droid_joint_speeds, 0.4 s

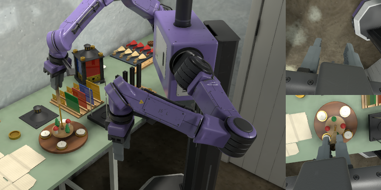R joints 134 -14 39 72 -14 -79 123, 545 26 274, 17 -18 -97, -73 -68 0, 13. L joints 122 107 74 129 -35 -137 50, 330 430 270, 0 0 -100, -43 -90 0, 46. Torso joints 799. Base. Camera 400 1203 986, -14 -82 -55, -99 15 2

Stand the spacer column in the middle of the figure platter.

[-0.01, -0.01, -0.01, 0.01, -0.01, 0.03, 0.00, 0.91, 0.00, 0.00, 0.00, 0.00, 0.00, 0.00, 0.00, 0.51, 0.000, 0.000, 0.000, 0.000]
